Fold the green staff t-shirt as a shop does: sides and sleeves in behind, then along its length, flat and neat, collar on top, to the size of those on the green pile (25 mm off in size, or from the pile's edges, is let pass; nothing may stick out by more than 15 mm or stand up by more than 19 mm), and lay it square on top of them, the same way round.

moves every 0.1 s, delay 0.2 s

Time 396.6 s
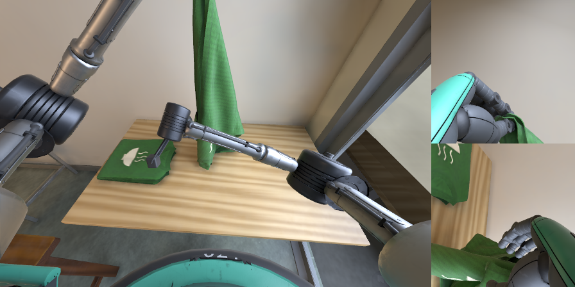C546 R475585348539579548424499565047t515516624i521578625m504578625r488579621l472581609e554569295 L495491377505553585497585447000t515461625i522450626m504451626r488453621l472451609e424537306 E503546

hold
hold
hold
hold
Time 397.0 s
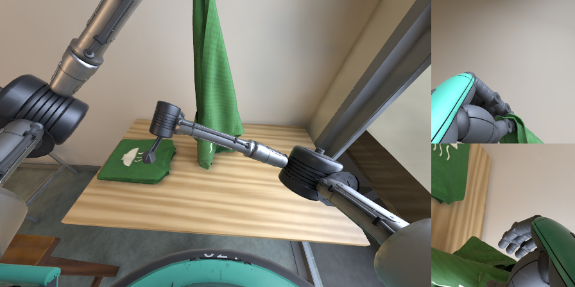C546 R472586351542577549424500565047t515516624i521578625m504578625r488579621l472581609e551568295 L495491377505553585497585447000t515461625i522450626m504451626r488453621l472451609e424537306 E503546

R502502502
R503504505
R505506507
R507507508
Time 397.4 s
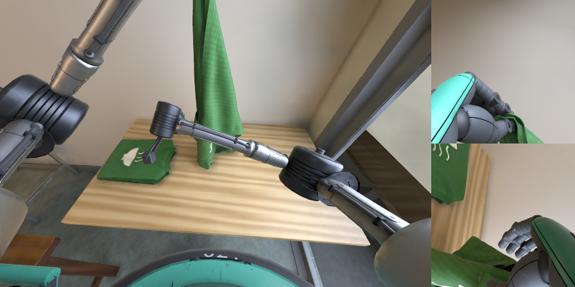C546 R473586352541577549424500565047t515516624i521578625m504578625r488579621l472581609e552569295 L495491377505553585497585447000t515461625i522450626m504451626r488453621l472451609e424537306 E503546

R508508509
R508509510
R508510510
R509510510
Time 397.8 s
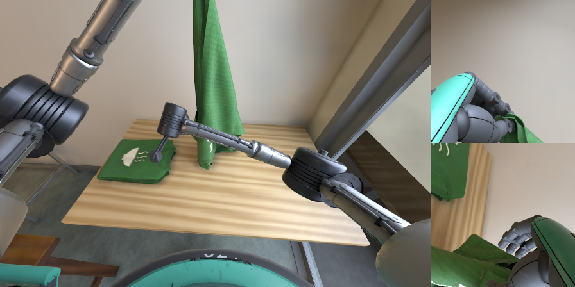C546 R475589356542577549424500565047t515516624i521578625m504578625r488579621l472581609e554569295 L495491377505553585497585447000t515461625i522450626m504451626r488453621l472451609e424537306 E503546

R509510510
R509509510
R507508510
R507507509
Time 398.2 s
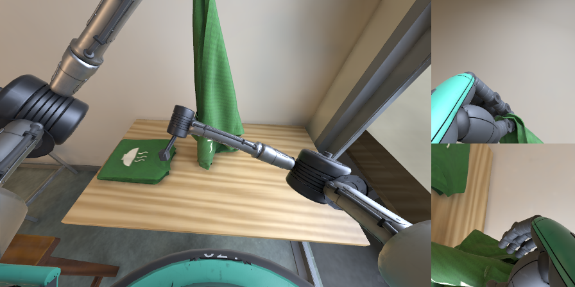C546 R479594360542577549424500565047t515516624i521578625m504578625r488579621l472581609e557571294 L495491377505553585497585447000t515461625i522450626m504451626r488453621l472451609e424537306 E503546

R506507507
R505506505
R503503503
hold
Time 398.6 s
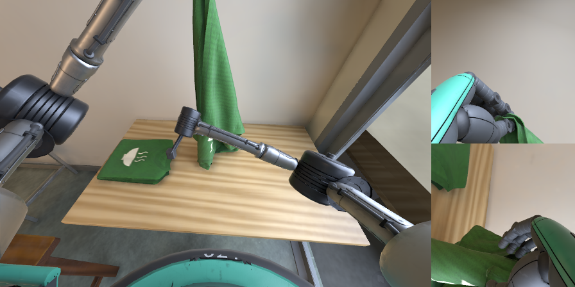C546 R481597363542577549424500565047t515516624i521578625m504578625r488579621l472581609e558571294 L495491377505553585497585447000t515461625i522450626m504451626r488453621l472451609e424537306 E503546

hold
hold
hold
hold
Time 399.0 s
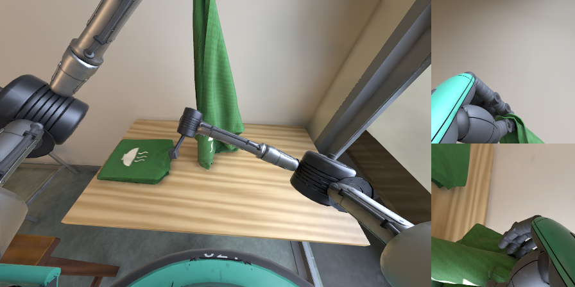C546 R482597364541577549424500565047t515516624i521578625m504578625r488579621l472581609e558571294 L495491377505553585497585447000t515461625i522450626m504451626r488453621l472451609e424537306 E503546

hold
hold
hold
hold
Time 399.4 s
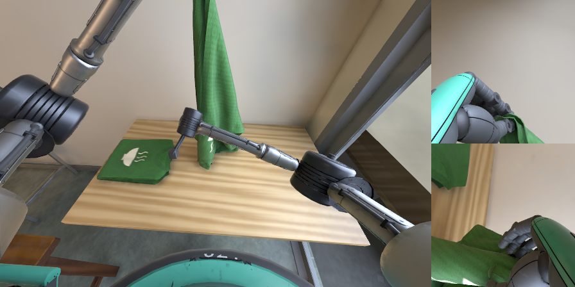C546 R482597364541577549424500565047t515516624i521578625m504578625r488579621l472581609e558571294 L495491377505553585497585447000t515461625i522450626m504451626r488453621l472451609e424537306 E503546

hold
Rt500503500i500498500m500498500r500498500l500499500
Rt500506500i500495500m500495500r500495500l500496500
hold
Rt500505500i500496500m500495500r500495500l500496500
Rt500504500i500496500m500495500r500495500l500496500
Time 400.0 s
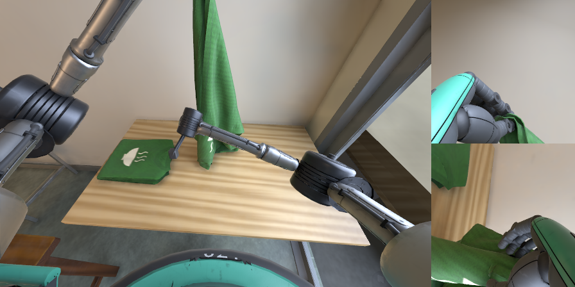C546 R482597364541577549424500565041t515519624i521575625m504575625r488576621l472578609e558571294 L495491377505553585497585447000t515461625i522450626m504451626r488453621l472451609e424537306 E503546

Rt500504500i500496500m500495500r500495500l500496500
Rt500504500i500496500m500495500r500495500l500496500
Rt500504500i500496500m500495500r500495500l500495500
Rt500504500i500496500m500495500r500495500l500495500
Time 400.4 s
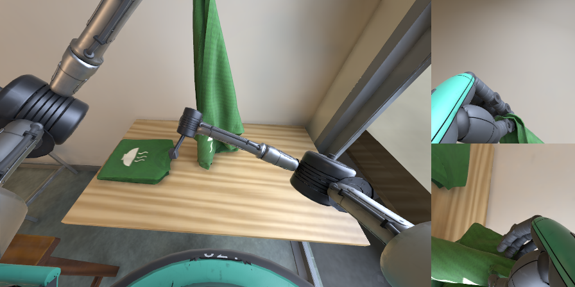C546 R482597364541577549424500565030t515524625i521570625m504569625r488570621l472574609e558571294 L495491377505553585497585447000t515461625i522450626m504451626r488453621l472451609e424537306 E503546

Rt500505500i500496500m500495500r500495500l500495500
Rt500505500i500496500m500495500r500495500l500495500
Rt500505500i500496500m500495500r500495500l500494500
Rt500505500i500496500m500495500r500495500l500494500
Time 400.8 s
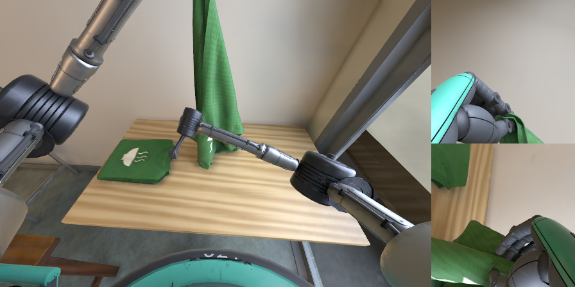C546 R482597364541577549424500565020t515529625i521565625m504563625r488563621l472568610e558571294 L495491377505553585497585447000t515461625i522450626m504451626r488453621l472451609e424537306 E503546

Rt500505500i500496500m500495500r500495500l500494500
Rt500505500i500496500m500495500r500495500l500494500
Rt500505500i500496500m500495500r500495500l501494500
Rt500505500i500496500m500495500r500495500l501494500
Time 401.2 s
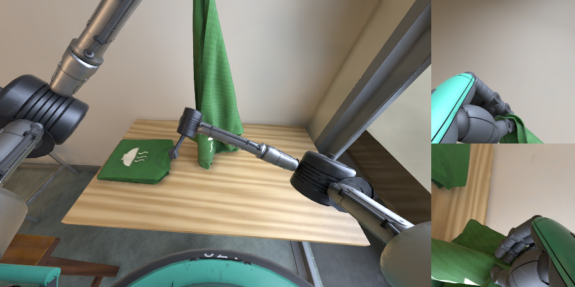C546 R482597364541577549424500565009t515535625i521561625m504557625r488557622l472560610e558571294 L495491377505553585497585447000t515461625i522450626m504451626r488453621l472451609e424537306 E503546

Rt500506500i500496500m500494500r500495500l500494500
Rt500507499i500495500m500494499r500495500l500494500
Rt500508499i500495500m500493499r500495500
Rt500504499i500494500
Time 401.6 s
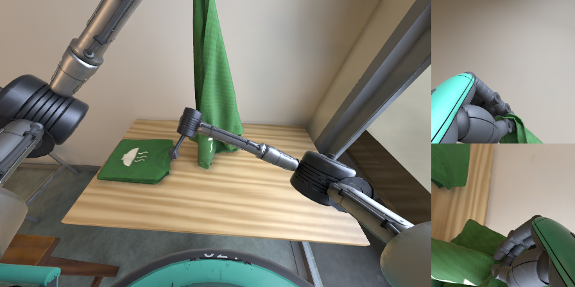C546 R482597364541577549424500565002t515538626i521557626m504553627r487551622l472553610e558571294 L495491377505553585497585447000t515461625i522450626m504451626r488453621l472451609e424537306 E503546

Ri500493499m500497498
Ri500491498
Rt502522493i499490496m501492496
Rt504537483i498483492m502487494
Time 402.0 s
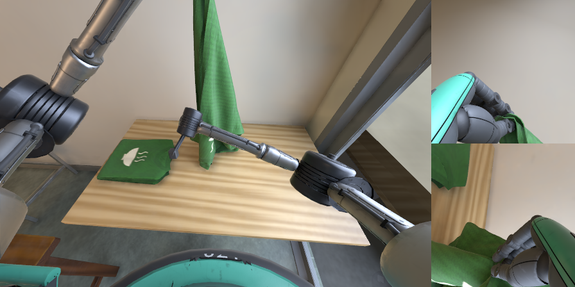C546 R482597364541577549424500565001t515536626i521553626m503551627r487547622l472550610e558571294 L495491377505553585497585447000t515461625i522450626m504451626r488453621l472451609e424537306 E503546

Rt506549472i497477487m502483491
hold
hold
Rt506547472
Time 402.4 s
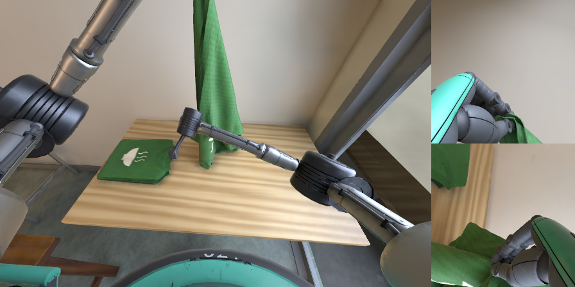C546 R482597364541577549424500565000t516538626i522552626m506552627r487547622l472550610e558571294 L495491377505553585497585447000t515461625i522450626m504451626r488453621l472451609e424537306 E503546

hold
hold
hold
hold
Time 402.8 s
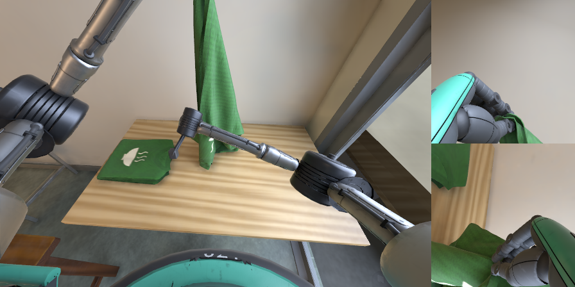C546 R482597364541577549424500565000t517540625i522554626m504552627r487547622l472550610e558571294 L495491377505553585497585447000t515461625i522450626m504451626r488453621l472451609e424537306 E503546

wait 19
R498498497
R497496493
R496494490
R495493488
R494492487t504545473
